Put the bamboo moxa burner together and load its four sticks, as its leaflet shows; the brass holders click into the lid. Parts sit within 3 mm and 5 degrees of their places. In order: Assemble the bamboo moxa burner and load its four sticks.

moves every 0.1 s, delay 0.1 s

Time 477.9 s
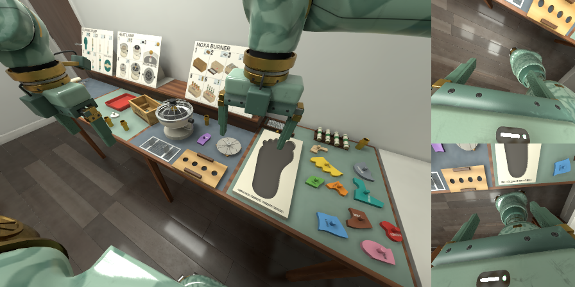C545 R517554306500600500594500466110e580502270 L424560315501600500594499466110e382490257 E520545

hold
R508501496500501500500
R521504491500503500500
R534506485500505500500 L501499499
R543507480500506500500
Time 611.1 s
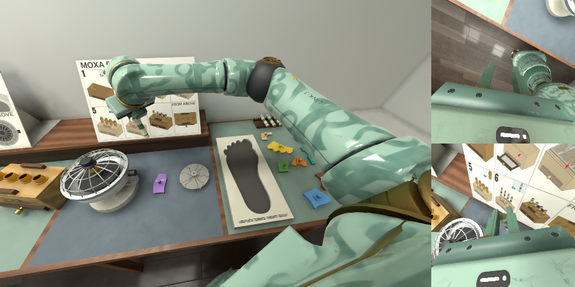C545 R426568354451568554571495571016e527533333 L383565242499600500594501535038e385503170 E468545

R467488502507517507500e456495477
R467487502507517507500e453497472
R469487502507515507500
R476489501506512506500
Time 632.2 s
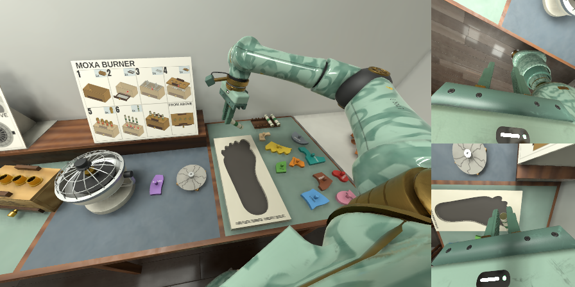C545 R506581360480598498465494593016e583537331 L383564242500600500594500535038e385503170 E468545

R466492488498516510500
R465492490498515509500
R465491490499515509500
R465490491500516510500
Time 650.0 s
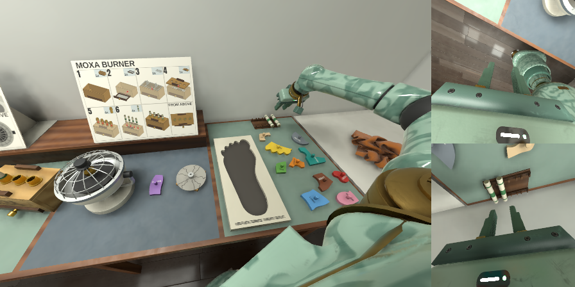C545 R577597405493585552401500486029e611542311 L383564242500600500594500535038e385503170 E468545

R499540500
R500527500e494503507
R500514499
R500503500
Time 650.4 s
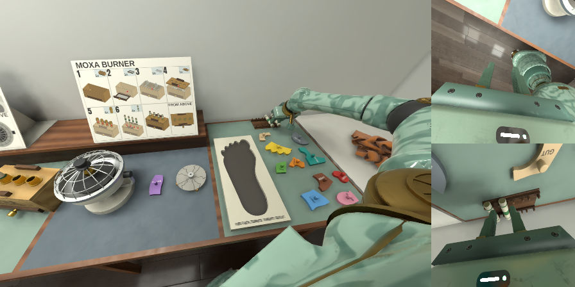C545 R576615405493585552401500486029e608546313 L383564242500600500594500535038e385503170 E468545

hold
hold
R499509501499499500500
R499519502
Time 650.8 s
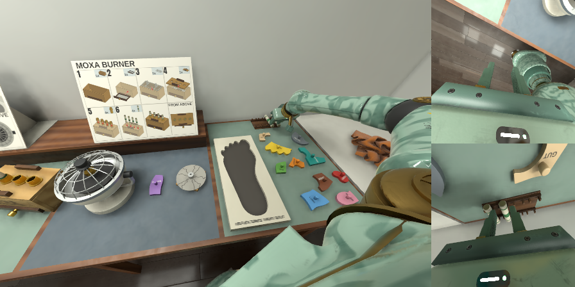C545 R576616405493585552401500486029e608546314 L383564242500600500594500535038e385503170 E468545

R499520502
R500514501
R500507500
R500502499
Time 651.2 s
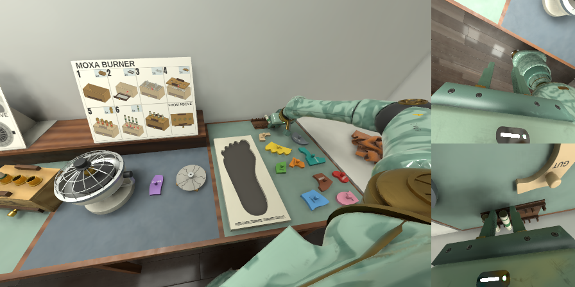C545 R576624406492586551401500485029e605548316 L383564242500600500594500535038e385503170 E468545

hold
hold
R500499500500500500471
hold
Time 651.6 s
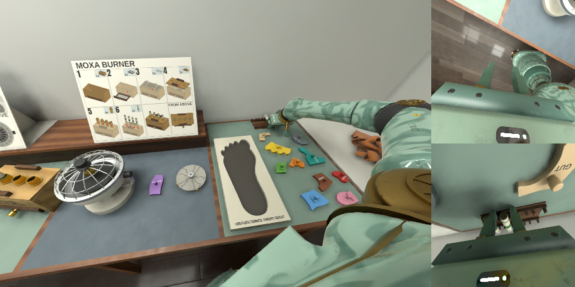C545 R576625406492586551401500485028e605548316 L383564242500600500594500535038e385503170 E468545

hold
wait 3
R499488499499501500500
R496477497498502501500
R488477493496507502500
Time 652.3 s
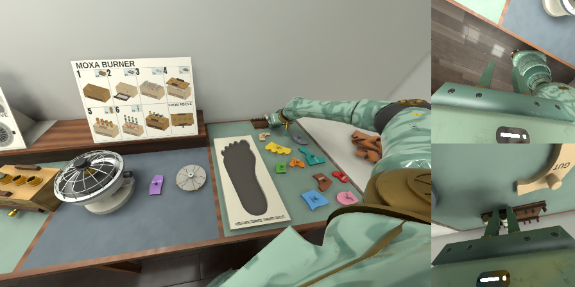C545 R576623406493586551401500486016e605548316 L383564242500600500594500535038e385503170 E468545

R480480489493513502500
R475482487491515502500
R474482487491516503500
R474482487491516503500
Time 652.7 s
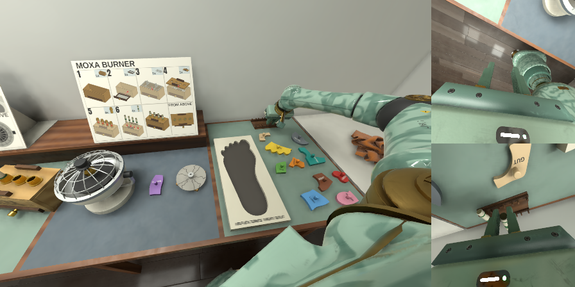C545 R568613402498590544400496502016e605546317 L383564242500600500594500535038e385503170 E468545

R473482486490516503500
R473482486490516503500
R473482486491516503500
R473482485491516503500
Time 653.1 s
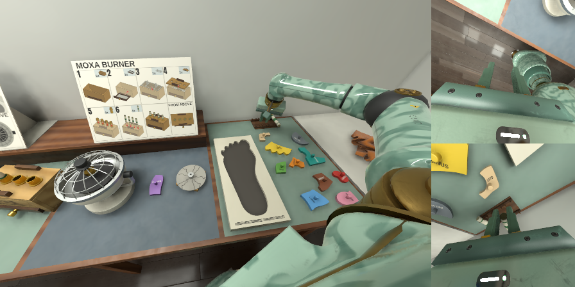C545 R557606396502595531404494527016e599544321 L383564242500600500594501535038e385503170 E468545

R472482484491516503500e483491512
R471483484491516504500e483490511
R471483483491516505500e484491510
R472485482492516505500
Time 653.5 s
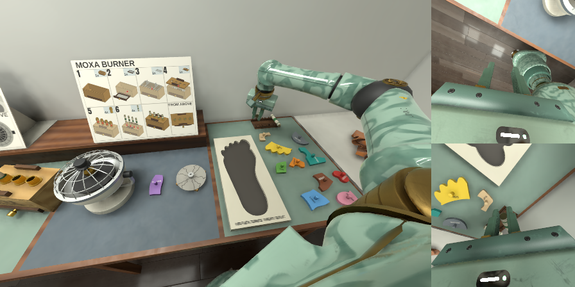C545 R545598389503598518414494550016e592541326 L383564242500600500594501535038e385503170 E468545

R472485482492517506500
R471485482493516507500
R471486481493516507500
R471487480494516507500
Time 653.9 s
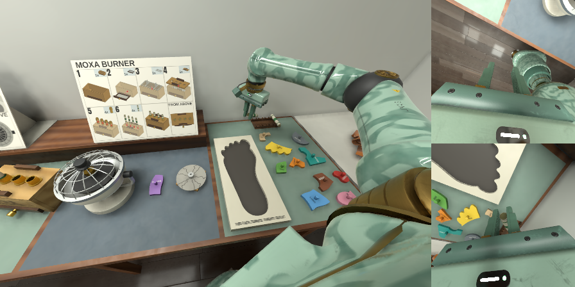C545 R532591381498600507429494571016e587537329 L383564242500600500594500535038e385503170 E468545

R471487480495516507500
R471488480495516508500
R471489479495516509500
R472489479496516509500
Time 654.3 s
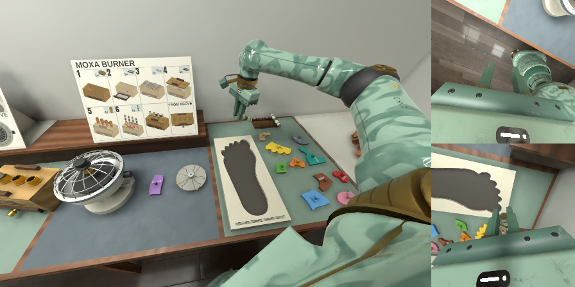C545 R519585373488599501450493586016e585535330 L383564242500600500594500535038e385503170 E468545

R472489479497516509500
R471490479497516509500
R471490480497516510500e501495499
R471489481498515510500
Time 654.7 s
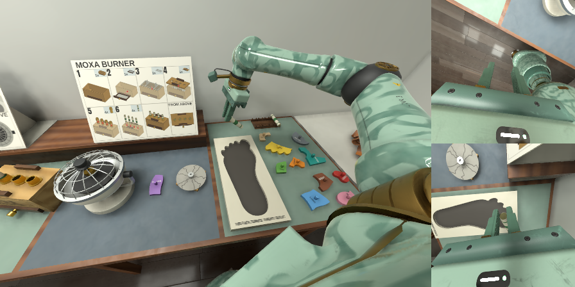C545 R507581364475597501474493596016e585534330 L383564242500600500594500535038e385503170 E468545

R471489482499515510500
R469489483499516510500
R470489486500516509500
R470489487500515509500
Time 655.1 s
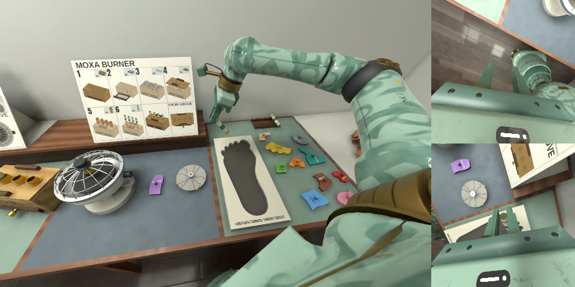C545 R493577356461592506499493600016e583532330 L383564242500600500594500535038e385503170 E468545

R469488488501515510500
R469487489502516510500
R469487491502516509500
R469488493502516509500
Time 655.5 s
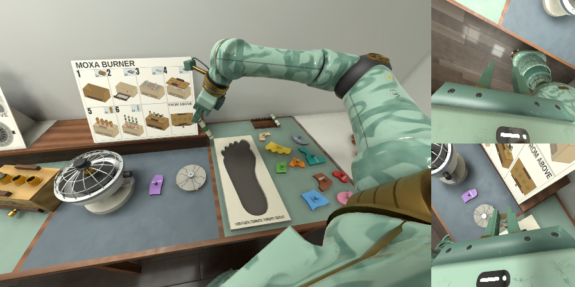C545 R479571350452586518524493597016e578530332 L383564242500600500594500535038e385503170 E468545

R469487494503516509500
R469487495504516508500e470485504
R469486496504516508500
R469486497505517508500
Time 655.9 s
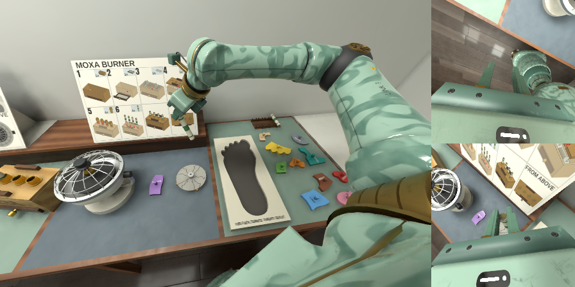C545 R465566348448578534548494588016e566526334 L383564242499600500594501535038e385503170 E468545

R469486499506517507500
R469486500506516507500
R470486500506516508500
R470485500506516508500
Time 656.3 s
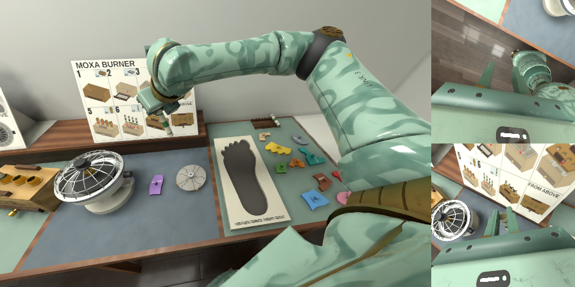C545 R451560347451569553569494572016e549520334 L383564242500600500594501535038e385503170 E468545

R470485500506516507500
R470485500506516507500
R471486501506515507500
R478489500505512506500
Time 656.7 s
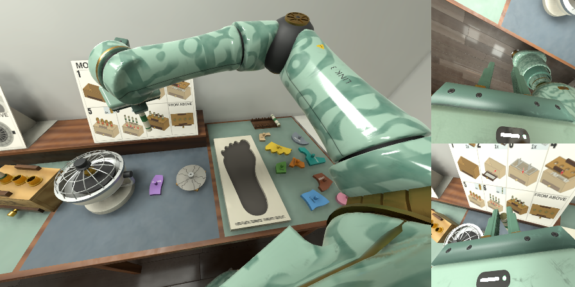C545 R437554347459559570585497553016e530515329 L383564242499600500594501535038e385503170 E468545

R485492500504509504500
R493495500
hold
hold
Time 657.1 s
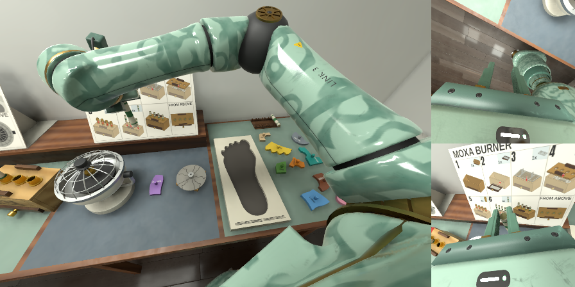C545 R430551347465552578591500541016e519513324 L383564242500600500594501535038e385503170 E468545

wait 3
R501500500
hold
R501500500
hold
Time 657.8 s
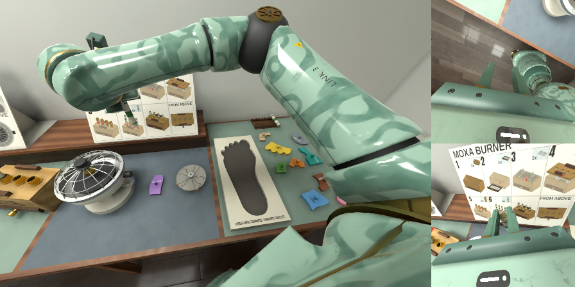C545 R430551347465552578591500541016e519514325 L383564242500600500594500535038e385503170 E468545

hold
B501503501
B504511506
B508523512
B511534517
